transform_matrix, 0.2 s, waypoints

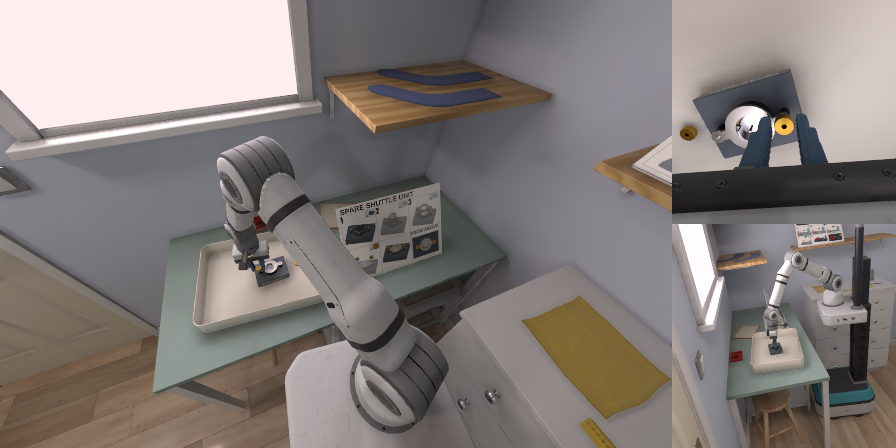R 523 297 72, 0 0 -100, 4 100 0, 25. Base. Head -14 48. Camera 0 131 828, 65 -16 -74, -24 -97 0
matrix: -0.999 0.044 0.001 0.523 0.044 0.999 0.003 0.297 -0.001 0.003 -1.000 0.072; gripper: 0.025
base: 0.000 0.000 0.000
head: -0.242 0.837

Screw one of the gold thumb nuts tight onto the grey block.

matrix: -0.999 0.049 0.001 0.523 0.049 0.999 0.003 0.296 -0.001 0.003 -1.000 0.072; gripper: 0.013
head: -0.241 0.836
